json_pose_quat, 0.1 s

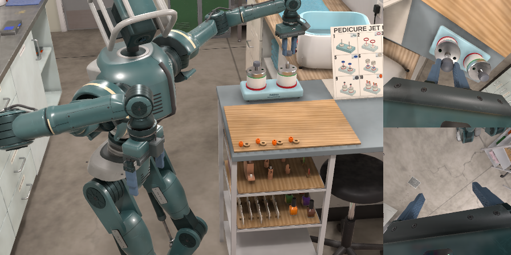R 299 -376 291, 0 0 -100, 0 100 0, 110. L 313 685 193, 0 0 -100, -67 -74 0, 28. Base. Camera 873 -1181 1040, -41 74 -53, 89 46 -4
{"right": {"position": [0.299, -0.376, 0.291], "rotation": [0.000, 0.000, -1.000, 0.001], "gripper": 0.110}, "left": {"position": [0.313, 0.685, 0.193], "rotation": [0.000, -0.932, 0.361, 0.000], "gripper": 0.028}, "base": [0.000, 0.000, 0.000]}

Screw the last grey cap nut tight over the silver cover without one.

{"left": {"position": [0.313, 0.684, 0.176], "gripper": 0.019}}
